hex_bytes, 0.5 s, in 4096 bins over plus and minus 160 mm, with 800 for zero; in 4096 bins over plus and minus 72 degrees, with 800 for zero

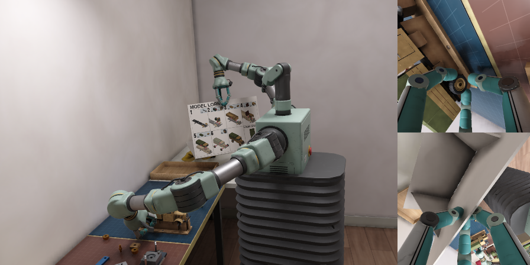R 117 310 1993, 8 97 -25, 28 -26 -93, 0, tips 0 -8 146, 5 5 146, -5 5 146. L -260 664 1284, 20 72 67, -20 70 -69, 25, tips 0 16 143, 22 -8 145, -21 -7 145. Base. Camera 704, -2 23 97, 100 8 0

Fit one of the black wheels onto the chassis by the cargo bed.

7FD8037FF800800800CF48008008008008008008008008007FD7AB852800800800EE9800800800800800800800800800800800800
